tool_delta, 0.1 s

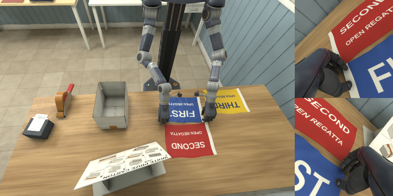R 154 924 424, 0 100 0, 6 0 -100, 26, tips 15 26 125, 21 67 125, 4 67 125, -12 68 122, -28 70 109. L 435 923 442, 0 100 0, -5 0 100, 27, tips 15 -26 124, 21 -67 125, 4 -68 125, -12 -68 121, -28 -69 109. Base. Camera 1745, 3 84 54, 100 -3 0

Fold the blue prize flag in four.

R500499492500500500501t500499500i500500500m500500500r500499500l500500500 L500501491500500500499t500500500i500500500m500500500r500501501l500500500 B500500500
